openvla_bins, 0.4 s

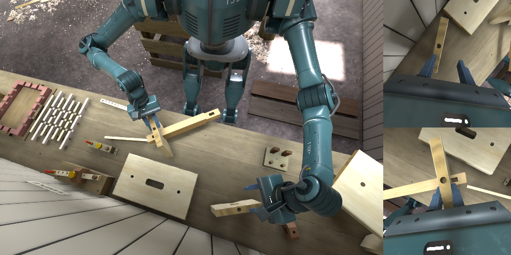R -151 -7 711, 24 68 69, -93 37 -4, 22. L 181 217 530, -33 38 86, -17 -92 35, 52. Base. Camera 826, -9 -34 -94

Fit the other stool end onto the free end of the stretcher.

128 128 128 128 128 128 2 143 141 120 130 130 130 119 128 128 128
